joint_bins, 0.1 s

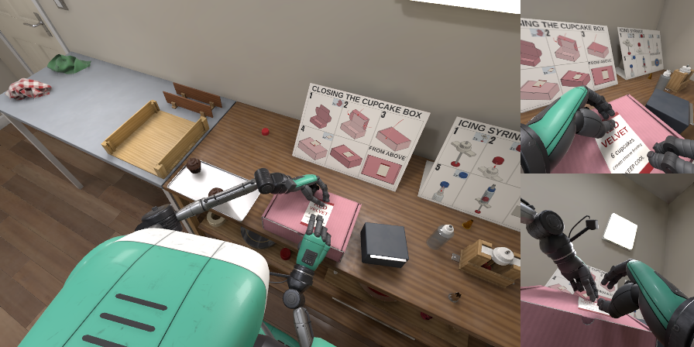R joints -13 20 -36 122 79 37 -68, 439 -54 129, 92 20 -35, 38 -16 91, 26, tips 15 26 124, 24 67 126, 6 67 125, -10 40 66, -21 40 60. L joints 46 28 -50 94 57 -42 42, 543 -50 106, -6 -68 -73, -96 24 -14, 5, tips 15 -37 125, 23 -56 125, 7 -58 126, -10 -40 66, -21 -39 60. Torso joints 300. Base. Camera 32 -150 913, 51 33 -79, 47 -88 -7

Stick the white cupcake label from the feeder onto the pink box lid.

128 129 128 130 129 128 127 70 128 128 128 128 128 128 128 128 128 128 128 128 128 128 128 128 128 128 129 128 127 129 35 128 128 128 128 128 128 128 129 127 128 128 128 128 128 128 128 128 128 128
